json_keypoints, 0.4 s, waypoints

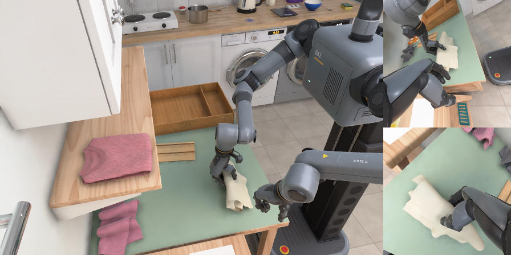R 464 85 880, -55 0 -84, 83 2 -55, 13, tips 17 32 124, 25 61 124, 6 61 124, -14 59 122. L 393 296 962, -10 19 -98, -43 88 21, 43, tips 17 -17 124, 26 -77 125, 6 -76 125, -13 -40 67. Base. Camera 681 720 1699, -9 -76 -64, -99 16 -5
{"right": {"points": [530.5, 85.0, 979.8, 450.7, 84.2, 888.6, 478.3, 84.9, 870.5], "thumb": [16.9, 31.7, 123.6], "index": [24.8, 61.3, 124.3], "middle": [5.6, 61.1, 124.4], "ring": [-13.6, 58.7, 121.7]}, "left": {"points": [404.7, 274.0, 1079.5, 379.7, 323.8, 968.7, 406.7, 268.6, 955.5], "thumb": [16.7, -17.0, 123.7], "index": [26.2, -76.5, 125.0], "middle": [5.6, -76.2, 124.9], "ring": [-13.1, -40.2, 66.8]}, "base": [0.0, 0.0, 0.000]}

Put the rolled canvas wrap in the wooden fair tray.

{"right": {"points": [519.9, 84.6, 994.1, 454.3, 84.2, 893.1, 472.0, 84.6, 883.6], "thumb": [18.6, 50.1, 117.6], "index": [23.8, 52.1, 121.4], "middle": [5.6, 55.8, 122.6], "ring": [-13.7, 55.3, 120.2]}, "left": {"points": [404.7, 274.5, 1079.6, 379.6, 323.4, 968.5, 407.1, 268.8, 955.8], "thumb": [16.8, -16.8, 123.7], "index": [26.0, -77.0, 124.9], "middle": [5.6, -76.1, 125.0], "ring": [-13.2, -40.0, 66.7]}}
